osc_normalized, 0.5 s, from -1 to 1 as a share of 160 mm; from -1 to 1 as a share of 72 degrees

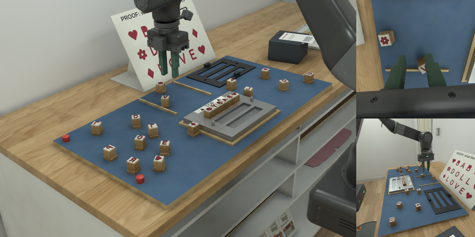R 673 -29 99, -1 0 -100, -100 -6 1, 28. Camera -111 864 604, 57 -67 -48, -77 -63 -4

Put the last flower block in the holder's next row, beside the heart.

[0.294, -0.096, -0.028, 0.007, 0.001, 0.024, 0.49]
